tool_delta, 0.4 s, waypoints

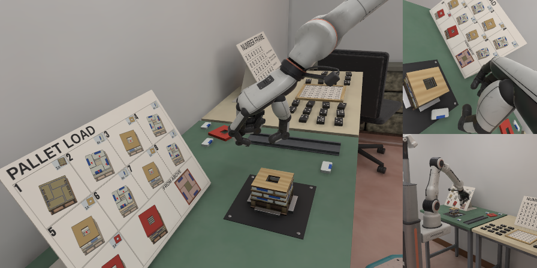R 120 372 707, -2 99 11, -99 -1 -10, 26, tips 24 34 155, 24 100 156, 9 62 106, -14 57 94, -30 56 84. Base. Camera 483, -4 42 91, 100 9 0

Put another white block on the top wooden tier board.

R506475583500525462499t500500500i500500500m500500500r500500500l500500500 B500500500
